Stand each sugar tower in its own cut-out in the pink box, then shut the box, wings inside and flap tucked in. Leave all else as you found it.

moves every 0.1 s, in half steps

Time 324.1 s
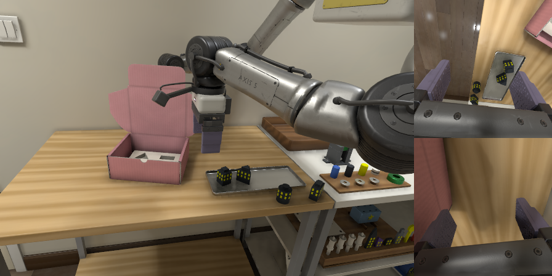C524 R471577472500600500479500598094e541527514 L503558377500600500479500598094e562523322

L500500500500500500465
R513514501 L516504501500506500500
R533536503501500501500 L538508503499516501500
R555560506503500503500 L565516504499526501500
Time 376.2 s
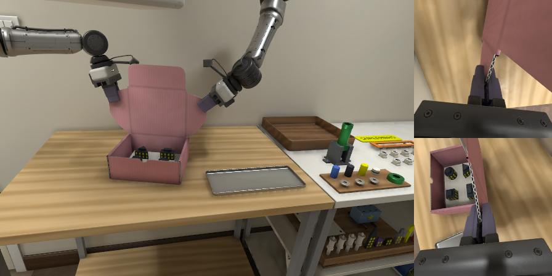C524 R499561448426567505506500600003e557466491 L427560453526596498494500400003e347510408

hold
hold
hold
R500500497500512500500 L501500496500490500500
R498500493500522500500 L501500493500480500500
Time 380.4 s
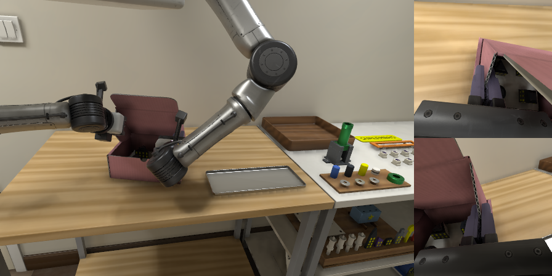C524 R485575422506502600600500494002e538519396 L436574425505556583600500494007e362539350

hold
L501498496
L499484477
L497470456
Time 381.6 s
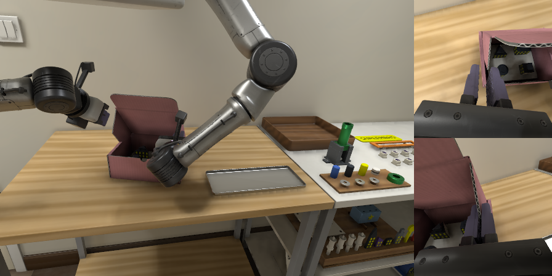C524 R485576422506502600600500494002e538519396 L431560412515561578595513471016e348531346

L479482516496534516500
L479482519498534517500
L484480520498534517500
L486478523499534516485
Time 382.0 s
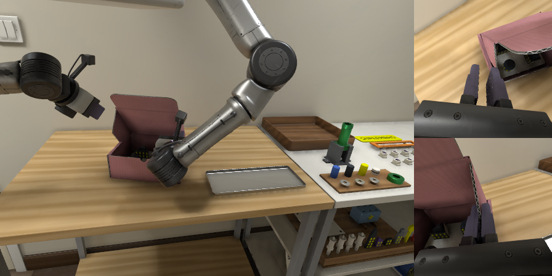C524 R485575422506502600600500494002e538519396 L427557416526565571583523449016e337524357

L489474529499534516500
L494472533500534514500e464454582
L502468538502536513500
L508466538502536513500
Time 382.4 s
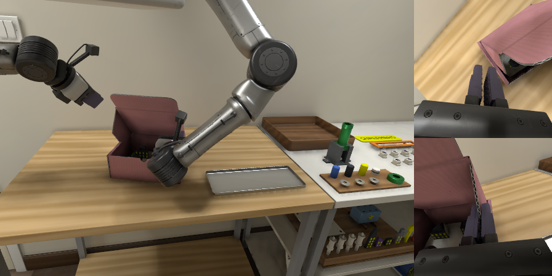C524 R485576422506502600600500494002e538519396 L425551422536568564565531430003e330515373

L519466532502536513500
L530468526505534513500
L541470517506536511500
L551472507505536510500e524464591
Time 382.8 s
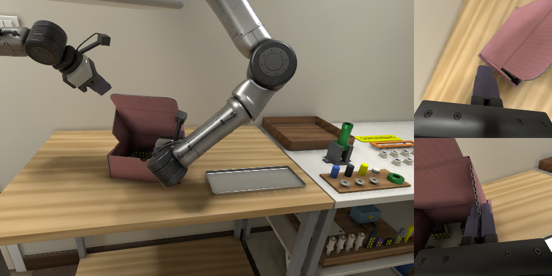C524 R485576422506502600600500494002e538519396 L431544428545570555542538418000e330506391

L562476498505536510500e536472592
L569478491506536508500e549480588
L576480487509536508500
L577480482509536508500
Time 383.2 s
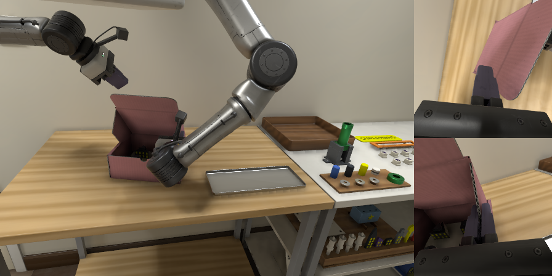C524 R485576422506502600600500494002e538519396 L445539427553571546517544412000e339502410

L580486477507536507500
L573494470507534504500
L546514458506520503500
L516534449e518536484
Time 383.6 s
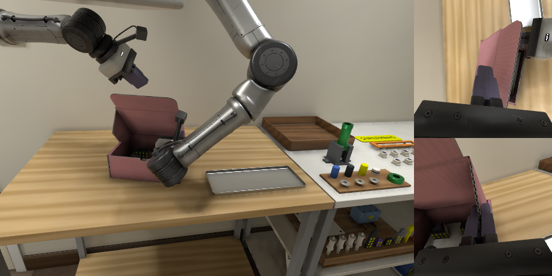C524 R485575422506502600600499494002e538519396 L459539421559571537496549413000e351503420

L501542449506502500500e505544466
L499540458510500498500
L500544465513500498500
L501550473514500500500e494552436
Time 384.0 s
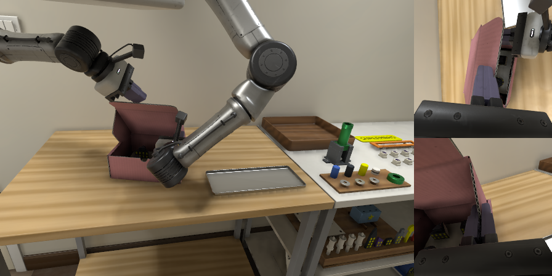C524 R485576421506501600600500494002e538519396 L459547412560568542496555416000e352512411

L501556484517500500500e491556422
L500558494517500500500e491554417
L500552503514500500500e491544425
L500542508511500500500e494532436
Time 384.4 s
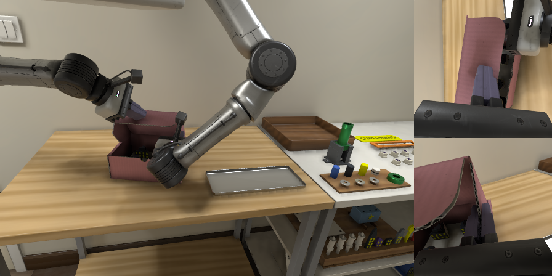C524 R485576421506501600600500494002e538519396 L459558410560563549496564424000e350523396

R500500500 L500526506e498518462
hold
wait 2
R500500500499500501513
hold
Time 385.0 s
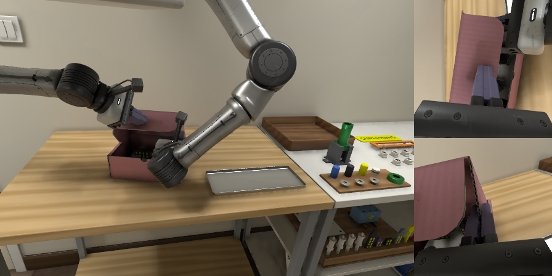C524 R485576421506501600600500494002e538519396 L460561411561561551496567426000e350525391

hold
hold
hold
hold
